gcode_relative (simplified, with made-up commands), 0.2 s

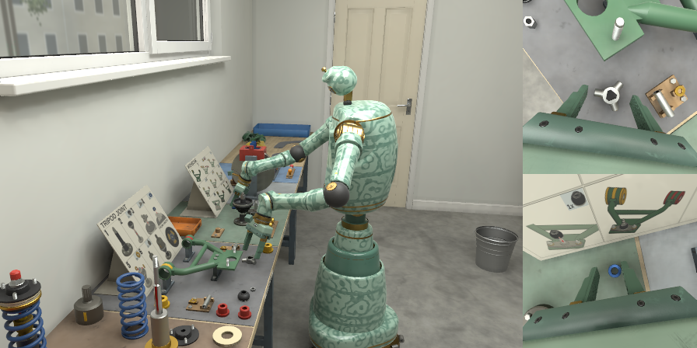R 616 -114 34, 43 0 -90, -3 -100 -1, 40. L 430 451 48, 29 25 -92, 67 -74 1, 76. Base. Camera 179 1991 838, 13 -95 -29, -99 -14 0

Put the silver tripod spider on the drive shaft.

T2 G91 G1 X-1.7 Y0.7 Z-18.6 A0.0 B0.0 C1.5 S75.6
